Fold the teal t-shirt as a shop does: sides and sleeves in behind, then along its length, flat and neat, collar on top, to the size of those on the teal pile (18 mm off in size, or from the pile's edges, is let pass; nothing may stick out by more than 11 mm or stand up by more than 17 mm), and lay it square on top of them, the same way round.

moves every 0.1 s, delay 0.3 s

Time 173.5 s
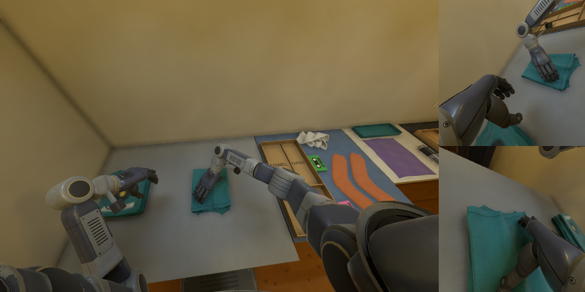C549 R488687334499600499440498420096t515463606i521630606m504631608r487631604l469625583e553613308 L430637315507600505454508412047t515485625i521422625m504422625r487421622l472420609e439637239

B493500500
Rt501502502 B493500500
B492500500
Rt502502502 B491500500
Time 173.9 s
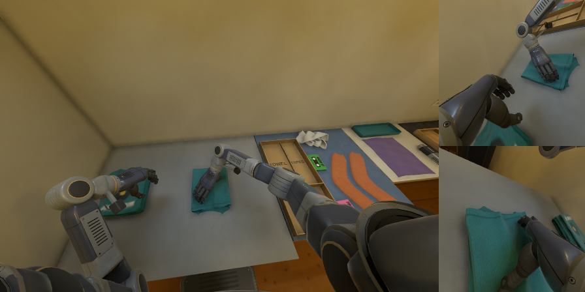C549 R488687334499600499440498420096t513464606i521630606m504631608r487631604l469625583e553613308 L430637314507600505454508412047t515485625i521422625m504422625r487421622l472420609e439637239

Rt503501501 B490500500
B490500500
R501501498 B490500500
Rt502502501 B490500500
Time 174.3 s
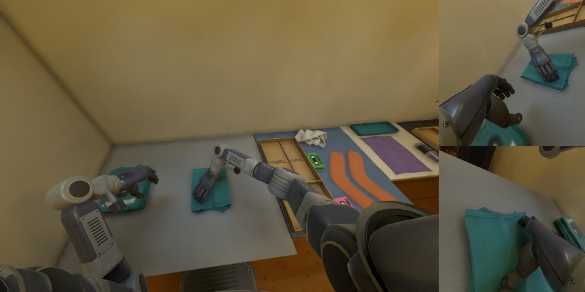C549 R488687334499600499440498420096t513464606i521630606m504631608r487631604l469625583e553613307 L430637314507600505454508412047t515485625i521422625m504422625r487421622l472420609e439637239

Rt502502501 B490500500
B490500500
B491500500
Rt502501502 B492500500
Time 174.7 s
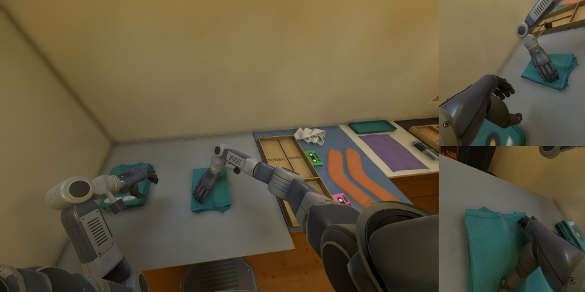C549 R488687335499600499440498420096t515464606i521630606m504631608r487631604l469625583e553613308 L430637315507600505454508412047t515485625i521422625m504422625r487421622l472420609e439637240

Rt502501501m501499500 B493500500
B494500500
Rt501501501 B495500500
B496500500
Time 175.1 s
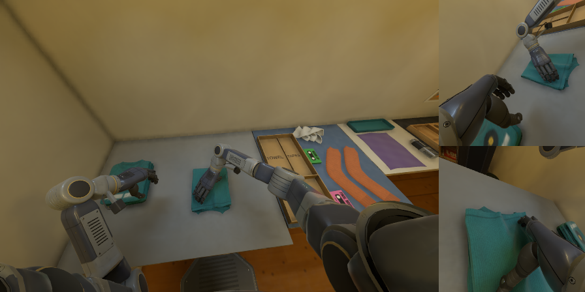C549 R488687335499600499440498420096t515463606i521630606m504630608r487631604l469625583e553613308 L430637315507600505454508412047t515485625i521422625m504422625r487421622l472420609e439637240

hold
Rm501500501
B499500500
B498500500
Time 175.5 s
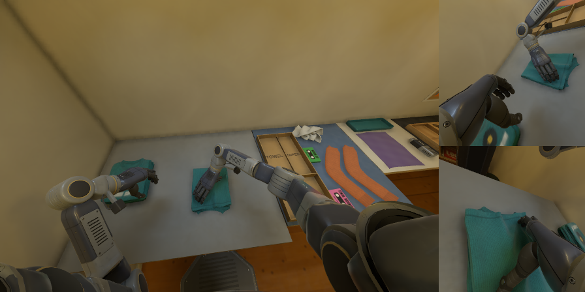C549 R488687335499600499440498420096t516463606i521630606m504630608r487631604l469625583e553613308 L430637315507600505454508412047t515485625i521422625m504422625r487421622l472420609e439637240

Rt500501501 B496500500
Rm501501500 B495500500
B493500500
B492500500
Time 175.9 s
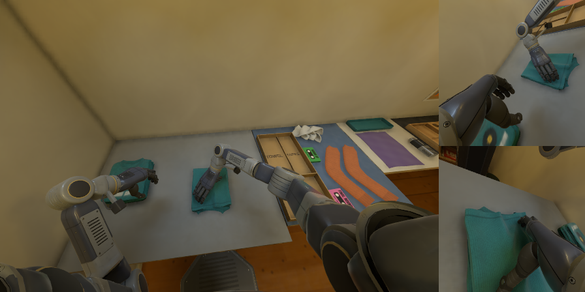C549 R488687334499600499440498420096t515463606i521630606m504630608r487631604l469625583e553613307 L430637314507600505454507412047t515485625i521422625m504422625r487421622l472420609e439637239

B491500500
B491500500
B491500500
B490500500
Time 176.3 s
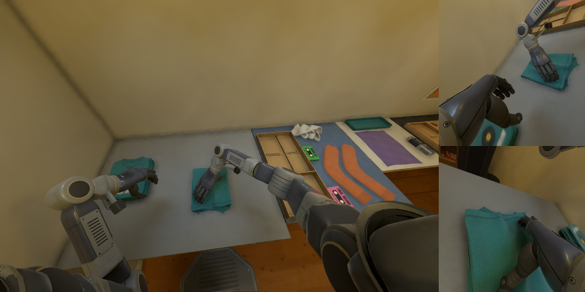C549 R488687334499600499440498420096t515463606i521630606m505631608r487631604l469625583e553613308 L430637314507600505454508412047t515485625i521422625m504422625r487421622l472420609e439637239

Rm500499500 B490500500
B490500500
Rt501501501 B490500500
B491500500
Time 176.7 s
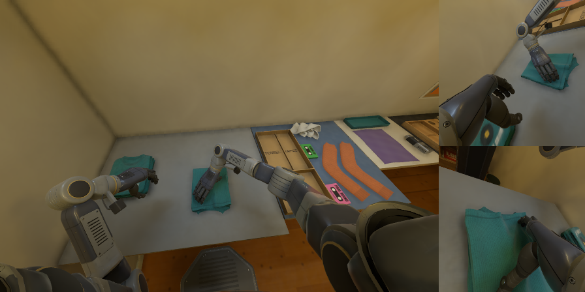C549 R488687334499600499440498420096t515463606i521630606m504631608r487631604l469625583e553613308 L430637314507600505454508412047t515485625i521422625m504422625r487421622l472420609e439637239

B492500500
B493500500
B494500500
Rm500501500 B496500500
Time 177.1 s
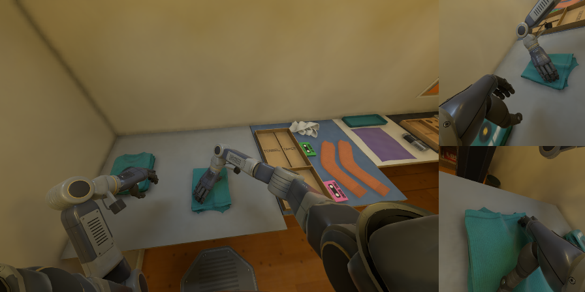C549 R488687335499600499440499420096t515463606i521630606m504630608r487631604l469625583e553613308 L430637315507600505454508412047t515485625i521422625m504422625r487421622l472420609e439637240

B497500500
hold
hold
B499500500
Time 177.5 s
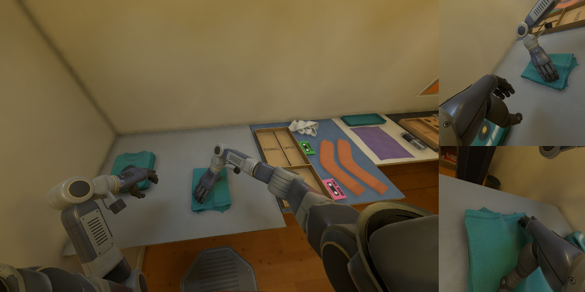C549 R488687335499600499440498420096t515463606i521630606m504631608r487631604l469625583e553613308 L430637315507600505454508412047t515485625i521422625m504422625r487421622l472420609e439637240

B497500500
B495500500
B494500500
B492500500
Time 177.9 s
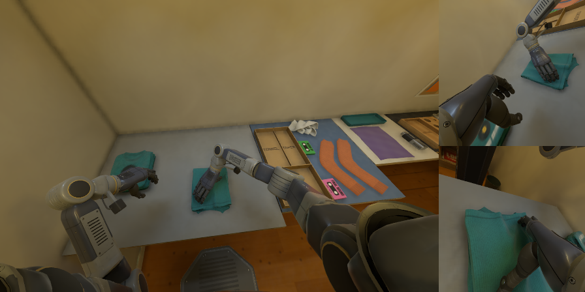C549 R488687334499600499440498420096t515463606i521630606m504631608r487631604l469625583e553613307 L430637314507600505454507412047t515485625i521422625m504422625r487421622l472420609e439637239

Rm501500501 B491500500
B491500500
B491500500
Rm501499500 B490500500
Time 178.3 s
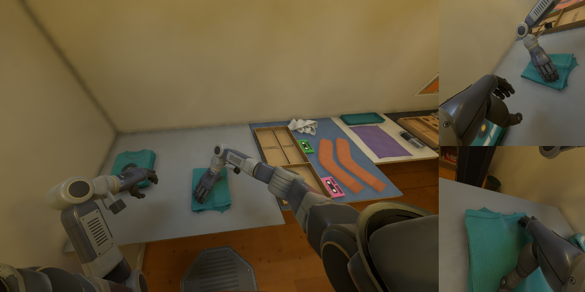C549 R488687334499600499440499420096t515463606i521630606m504631608r487631604l469625583e553613308 L430637314507600505454508412047t515485625i521422625m504422625r487421622l472420609e439637239

Rt502501501 B490500500
B490500500
B490500500
B491500500
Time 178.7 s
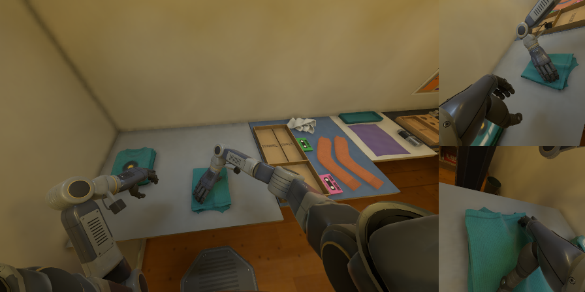C549 R488687334499600499440498420096t515463606i521630606m504630608r487631604l469625583e553613308 L430637315507600505454508412047t515485625i521422625m504422625r487421622l472420609e439637239

B492500500
Rt501502501 B493500500
B494500500
Rt500502501 B496500500
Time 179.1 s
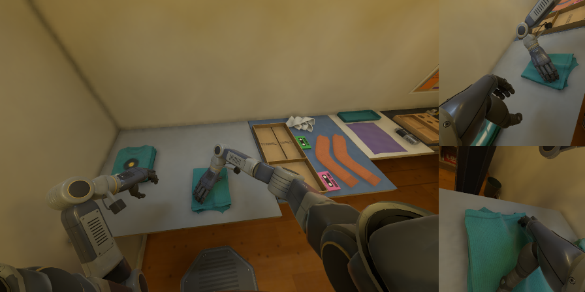C549 R488687335499600499440498420096t516463606i521630606m504630608r487631604l469625583e553613308 L430637315507600505454508412047t515485625i521422625m504422625r487421622l472420609e439637240

B497500500
hold
hold
Rt501501501 B498500500
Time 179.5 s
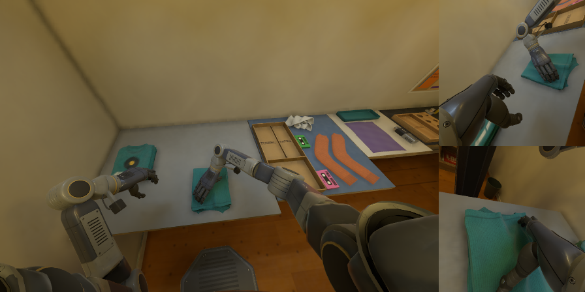C549 R488687335499600499440498420096t515464605i521630606m504630608r487631604l469625583e553613308 L430637315507600505454508412047t515485625i521422625m504422625r487421622l472420609e439637240

B497500500
B495500500
Rt501501501 B494500500
Rm500501500 B493500500
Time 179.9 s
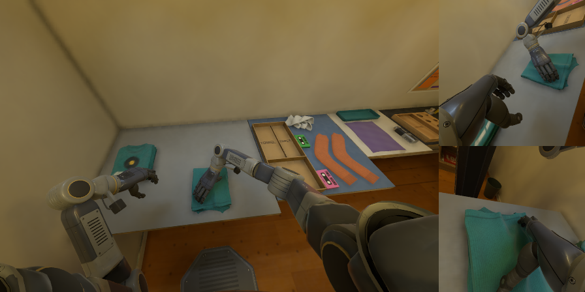C549 R488687334499600499440498420096t515463605i521630606m504630608r487631604l469625583e553613307 L430637314507600505454507412047t515485625i521422625m504422625r487421622l472420609e439637239

B492500500
B491500500
B490500500
Rt500500501 B490500500
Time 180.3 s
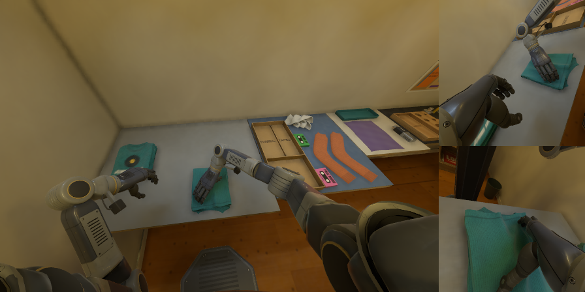C549 R488687334499600499440498420096t515463605i521630606m504631608r487631604l469625583e553613308 L430637314507600505454508412047t515485625i521422625m504422625r487421622l472420609e439637239

Rm501500500 B490500500
Rt501500500 B490500500
B490500500
B491500500
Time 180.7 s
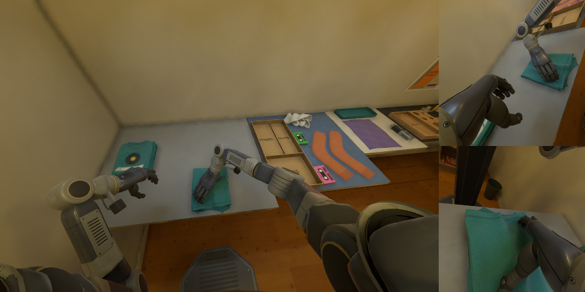C549 R488687335499600499440498420096t514463606i521630606m504631608r487631604l469625583e553613308 L430637315507600505454508412047t515485625i521422625m504422625r487421622l472420609e439637240

Rt501501500 B492500500
Rm500499500 B493500500
B494500500
B495500500
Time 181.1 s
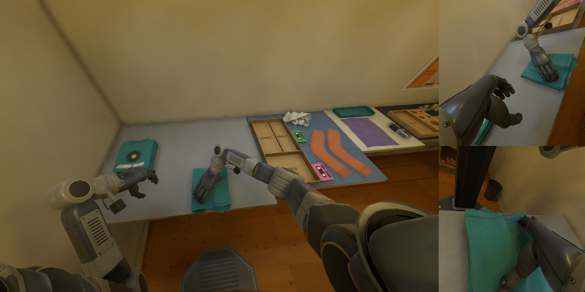C549 R488687335499600499440498420096t515463605i521630606m504631608r487631604l469625583e553613308 L430637315507600505454508412047t515485625i521422625m504422625r487421622l472420609e439637240

Rm501500500 B496500500
hold
Rt501500500 B499500500
Rm501500501 B497500500
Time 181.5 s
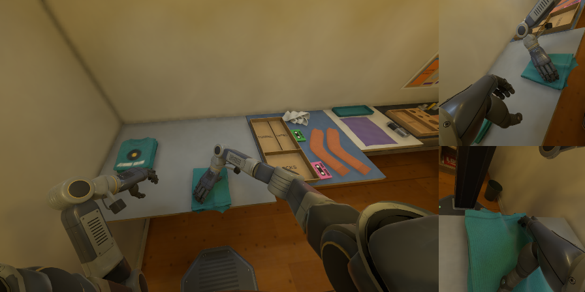C549 R488687335499600499440498420096t515463605i521630606m504630608r487631604l469625583e553613308 L430637315507600505454508412047t515485625i521422625m504422625r487421622l472420609e439637240

B496500500
hold
hold
hold
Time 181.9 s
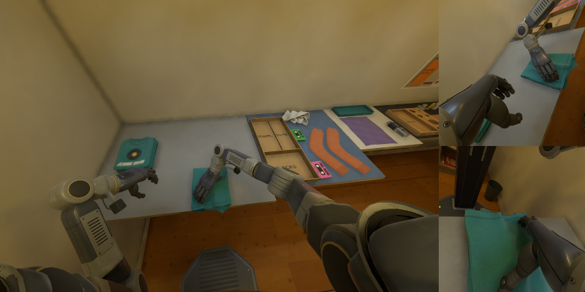C549 R488687334499600499440498420096t515463605i521630606m504630608r487631604l469625583e553613307 L430637314507600505454507412047t515485625i521422625m504422625r487421622l472420609e439637239

Rm501500500
hold
hold
R501499498500498500500
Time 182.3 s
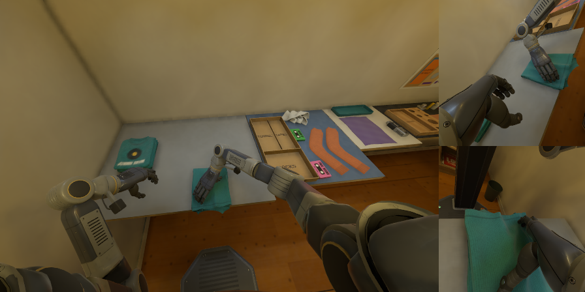C549 R488687334499600499441498420096t515463605i521630606m504631608r487631604l469625583e553613308 L430637315507600505454508412047t515485625i521422625m504422625r487421622l472420609e439637239

R501499497500497500500
R501500496500496500500
R501500494500496500500
R501500492
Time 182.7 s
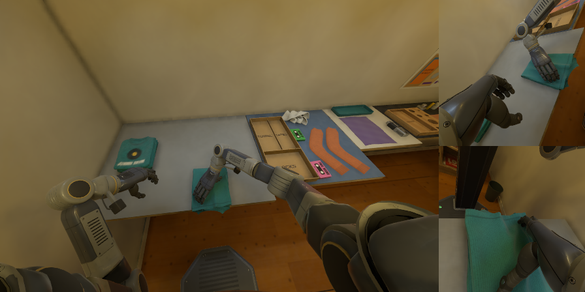C549 R488687334499600499442498418096t516463605i521630606m504631608r487631604l469625583e553613308 L430637315507600505454508412047t515485625i521422625m504422625r487421622l472420609e439637240

R501500490t499501500m500500501
R502500490
R502500490
R502501491
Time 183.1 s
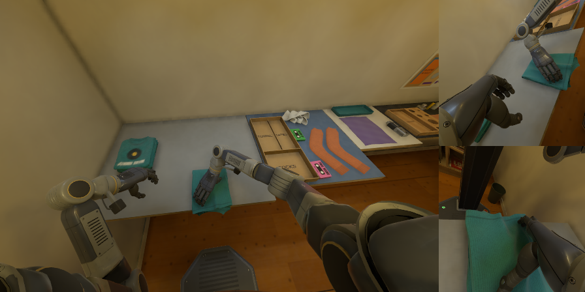C549 R489687331499600499445498416096t515463605i521630606m504630608r487631604l469625583e554614307 L430637315507600505454508412047t515485625i521422625m504422625r487421622l472420609e439637239

R501501492
R501501494t502500500m500500499
R501500496
R501496498t502499500
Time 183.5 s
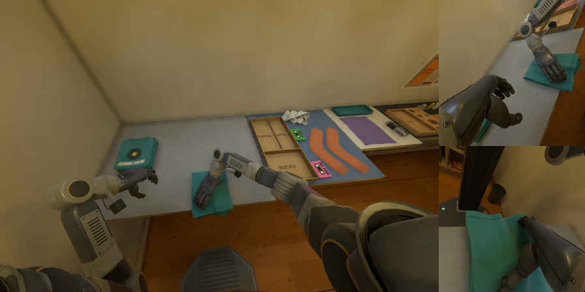C549 R489687328499600499445498416096t513463605i521630606m504631609r487631604l469625583e556616305 L430637315507600505454508412047t515485625i521422625m504422625r487421622l472420609e439637240

R501491498
R501483499
R501477499500501500500
R505471499500504500500t500501501e515496501
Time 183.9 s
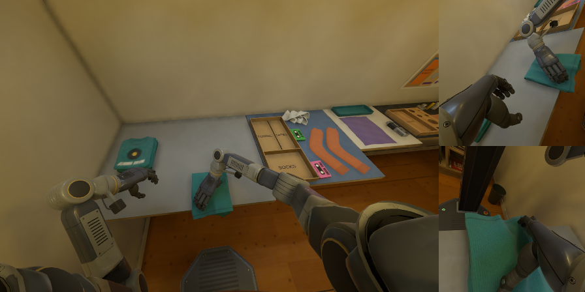C549 R489685327499600499445498416096t515463605i521630606m504631608r487631604l469625583e557616304 L430637315507600505454508412047t515485625i521422625m504422625r487421622l472420609e439637239

R511467499500508500500
R517468498500512500500
R520473498500513500500
R514484498500509500500
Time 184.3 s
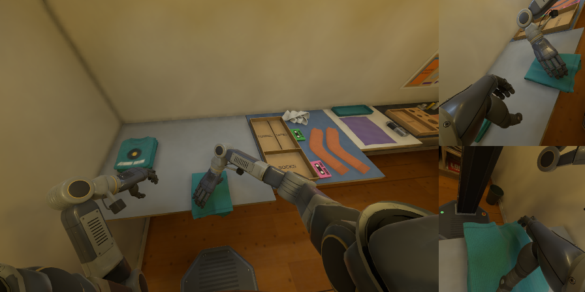C549 R492673327499600499440498420096t516464606i521630606m504631608r487631604l469625583e564615304 L430637315507600505454508412047t515485625i521422625m504422625r487421622l472420609e439637239

hold
hold
hold
hold
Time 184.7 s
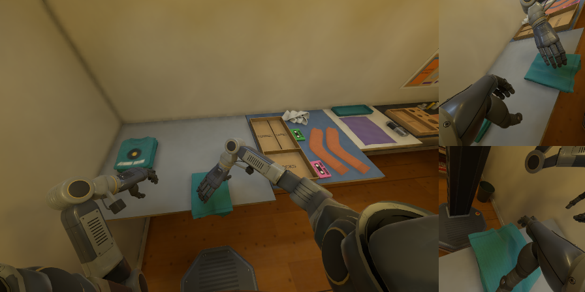C549 R497665326498600500430498429096t516464606i521630606m504631608r487631604l469625583e571617299 L430637315507600505454508412047t515485625i521422625m504422625r487421622l472420609e439637240

hold
hold
hold
R501500499
hold
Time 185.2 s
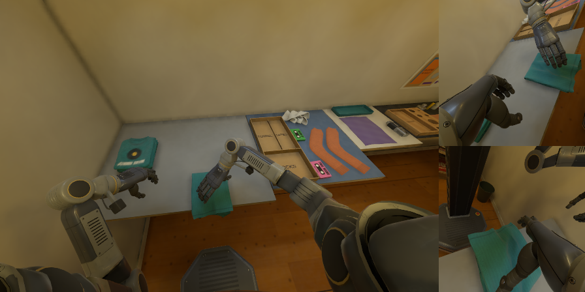C549 R497666326499600499430498429096t516464606i521630606m504631608r487631604l469625583e571617299 L430637315507600505454508412047t515485625i521422625m504422625r487421622l472420609e439637240

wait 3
R500499499 Le503500503
hold
Le505500504
hold
